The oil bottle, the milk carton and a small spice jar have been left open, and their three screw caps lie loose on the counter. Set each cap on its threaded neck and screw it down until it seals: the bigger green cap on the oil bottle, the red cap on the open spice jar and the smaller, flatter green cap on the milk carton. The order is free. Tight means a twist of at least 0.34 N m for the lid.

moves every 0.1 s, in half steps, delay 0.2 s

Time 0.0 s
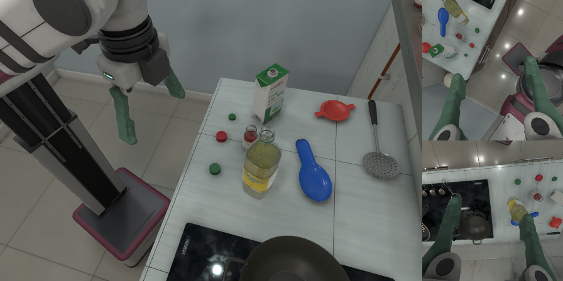C554 R472581320500600500558500581100e415545317 L437547410516591463409499458100e441537473

hold
L499500498
L501500494498502501500
L502502486496506505500
L503504476494510509500
L503506466489514513500
L503508456484518516500
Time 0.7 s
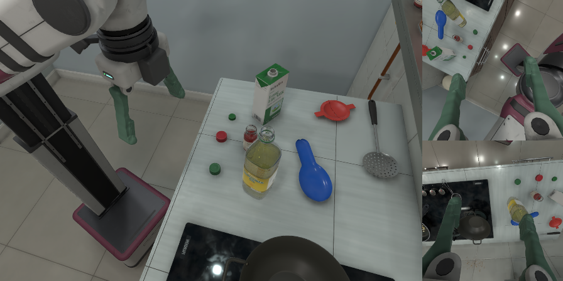C554 R472581320500600500558500581100e415545317 L437548408512591461408495461100e442537473

L504508448482520520500
L505508442479520522500
L503506436474520526500e539540482
L503504432468520530500e543548481
L506500429464516536500e542562480
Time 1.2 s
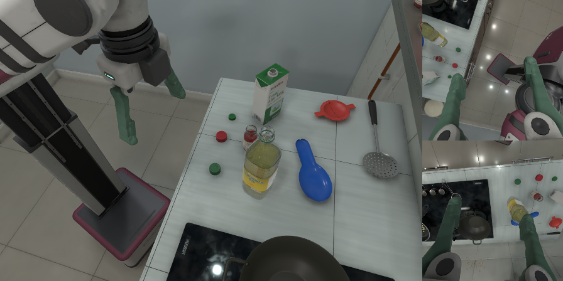C554 R472582320500600500558500581100e415545317 L438550395488584447406473480100e452543469

L513496429457512540500
L522494428454506543500
L534494431449498546500
L551494437447490550500
L569500446448478552500
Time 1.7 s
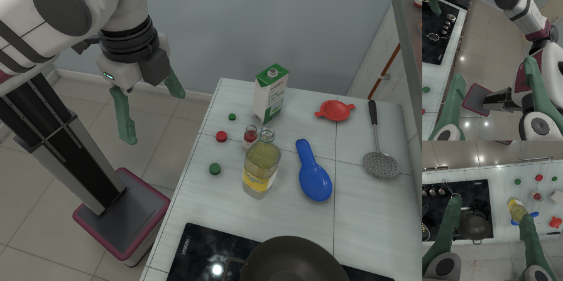C554 R472582320500600500558500581100e415545317 L441550376455548425422438508100e463561463

L587510457450466553500
L611528473451454555500
L632554489458440555500
L645586510466426552500
L646616533475416547500
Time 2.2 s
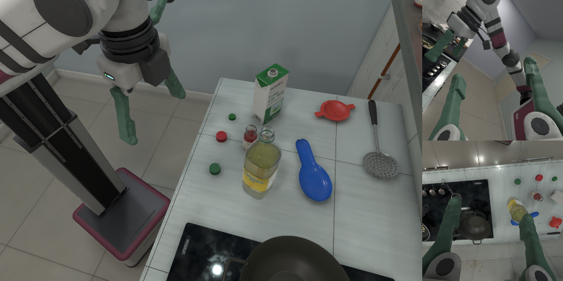C554 R472582320500600500558500581100e415545317 L469556364479480404458413527100e456600461

L636642560487408547500
L618656586493408552500
L594652605490414561500
L573642615477420571500
L552632618460426578500
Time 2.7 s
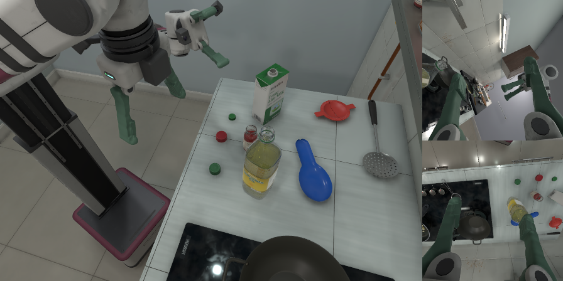C554 R472581320500600500558500581100e415545317 L501589379557475422482403518100e432623460

L531628613447430577500
L513622601438432571500
L500606586431434564500
L494584563425438556500
L493564542422442549500
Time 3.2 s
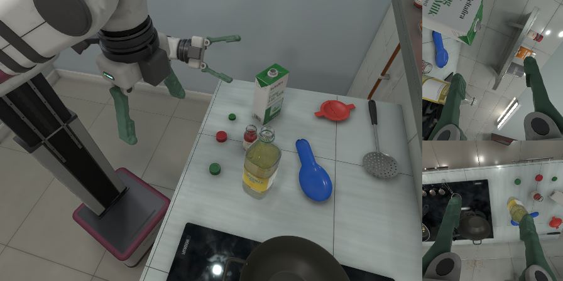C554 R472582320500600500558500581100e415545317 L511626410597516484522431569100e408636448

L494548522421444541500
L491536509425446536500
L489530498432450532500
L484526494439452529500
L479522491448456527500
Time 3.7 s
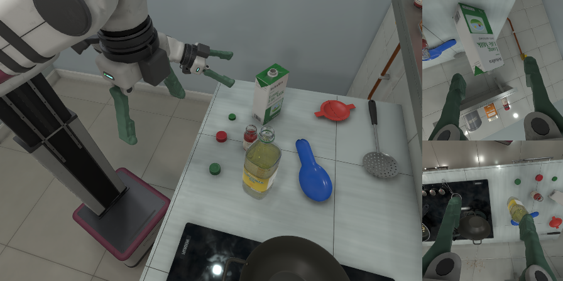C554 R472582320500600500558500581100e415545317 L508639415586551507492500600100e414639438

L476520487454458525500
L476516487460462524500
L476512487468466520500
L477510489474470519500
L477508489480474517500
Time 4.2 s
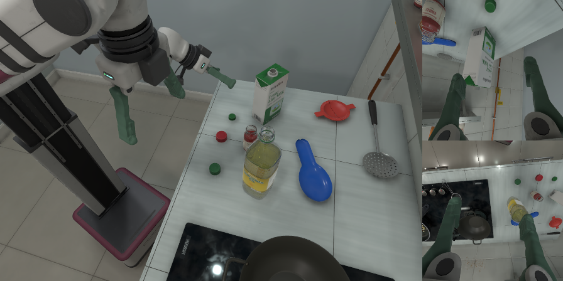C554 R472581320500600500558500581100e415545317 L502644412568573511452533581100e422639431

L481504491485480513500
L485502493488484511500
L489502495490488507500
L493502497493492505500
hold
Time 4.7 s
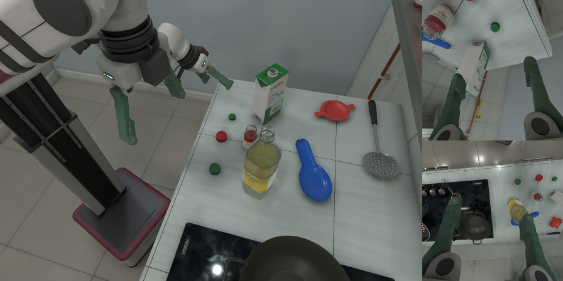C554 R472581320500600500558500581100e415545317 L498645410557581511435537566100e425638428

hold
L509518499500504503460
L519540496499506506460
L532562497497506510460
L539578496499504516460
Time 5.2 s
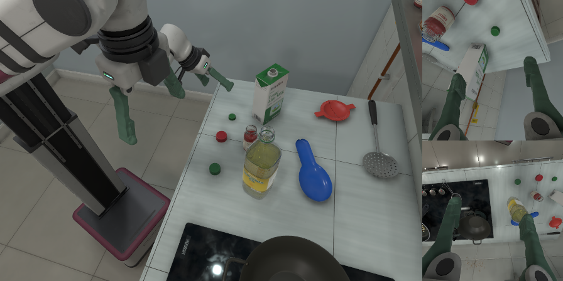C554 R472581320500600500558500581100e415545317 L499648410555583510433536565100e426638429

L536578499502500523460
L529570496505496528467
L520550498507496524500
L512530499506498518500
L504514499
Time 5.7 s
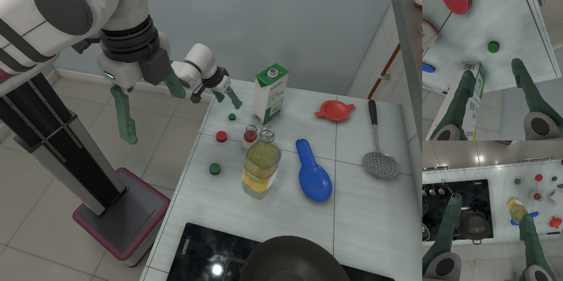C554 R472582320500600500558500581100e415545317 L508669409536593513427519566055e436635428

L500502500501500502500
hold
hold
L502510499500500507500
L504520499500500514500
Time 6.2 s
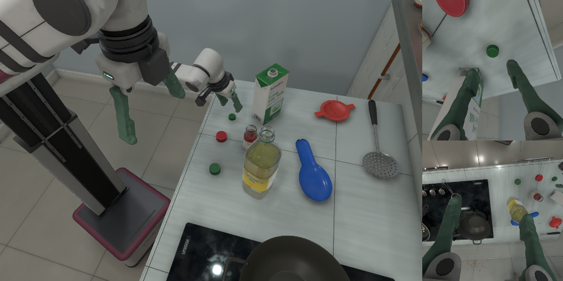C554 R472581320500600500558500581100e415545317 L509671409532594514426515566049e438634427

L506528501501500519500
L504536499502500520500
L502540499502500516500
L500538500501500512460
L498530501501500504460
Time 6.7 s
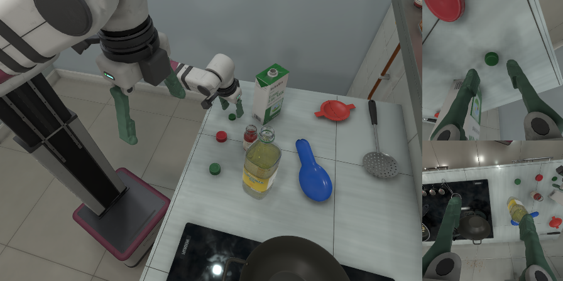C554 R472582320500600500558500581100e415545317 L510678409517597516425503566049e443631424

L500520500500500500460
hold
L499502498
L499500498500500500460
L498500501500500500465
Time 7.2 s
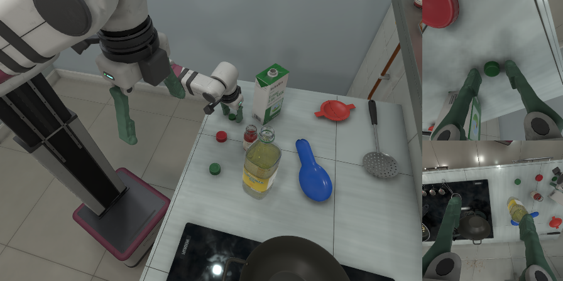C554 R472581320500600500558500581100e415545317 L510684409514598516425500566039e445630421

hold
hold
hold
L508484504497498490500
L514464510493496480500
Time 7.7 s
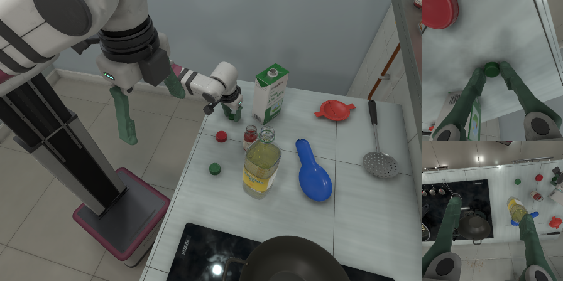C554 R472581320500600500558500581100e415545317 L510684409514598516425500566026e444630421

L517442517491494470500
L522422524488494462500
L527404527485494459500
L529392531486492460500
L529388531491490470500
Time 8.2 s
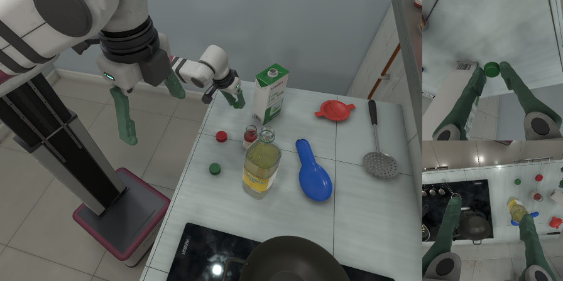C554 R472582320500600500558500581100e415545317 L514669413538592509425525561026e440632431

L531386527494486482500
L540390515498482494500
L551396503500476503500
L562416487497472510500
L566436475495470511500
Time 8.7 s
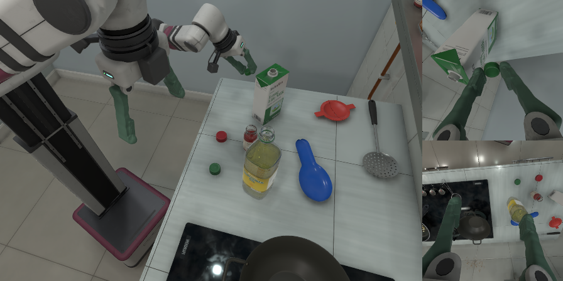C554 R472581320500600500558500581100e415545317 L525636419553584511423543547026e452619444

L552456473497474510500
L534472478499480508500
L516486488
hold
hold
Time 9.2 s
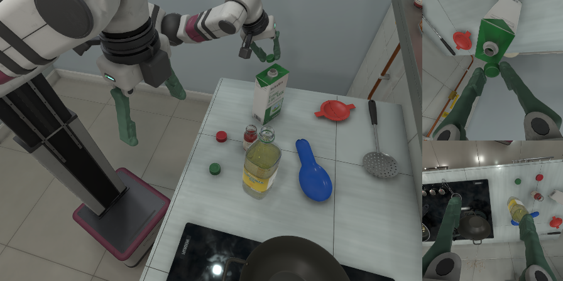C554 R472582319500600500558500581100e415545317 L538625414542589518411536529026e466608428

hold
hold
hold
hold
hold
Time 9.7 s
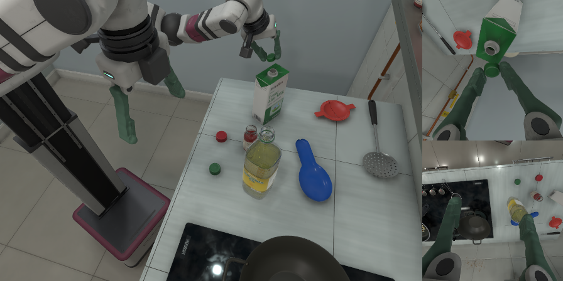C554 R472581320500600500558500581100e415545317 L538625414542589518411537529026e467608427

L500500500
hold
hold
hold
L502512489
L503526480
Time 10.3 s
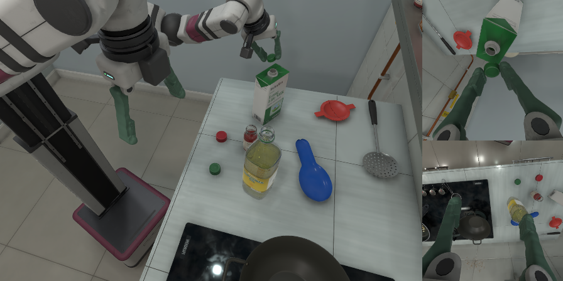C554 R472581320500600500558500581100e415545317 L538625414542589518411537529026e467608426

L503532483
L501532492
L500524497
L502512499498498501500
L504504499499498506500
